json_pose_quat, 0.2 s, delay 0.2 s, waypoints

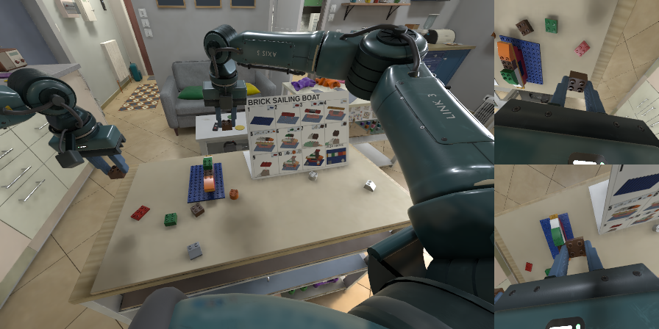R 594 -167 251, 21 -4 -98, -24 -97 -1, 30. L 551 146 203, 20 -6 -98, 24 97 -1, 30. Base. Head -23 40. Camera 108 -33 504, 71 -29 -64, -38 -92 0
{"right": {"position": [0.594, -0.167, 0.251], "rotation": [0.006, 0.987, -0.121, 0.108], "gripper": 0.030}, "left": {"position": [0.551, 0.146, 0.203], "rotation": [0.105, 0.120, 0.987, -0.016], "gripper": 0.030}, "base": [0.000, 0.000, 0.000], "head": [-0.395, 0.700]}

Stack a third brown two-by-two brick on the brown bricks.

{"right": {"position": [0.592, -0.163, 0.245], "rotation": [0.009, 0.987, -0.122, 0.109], "gripper": 0.000}, "left": {"gripper": 0.000}, "base": [0.000, 0.000, 0.001], "head": [-0.393, 0.700]}
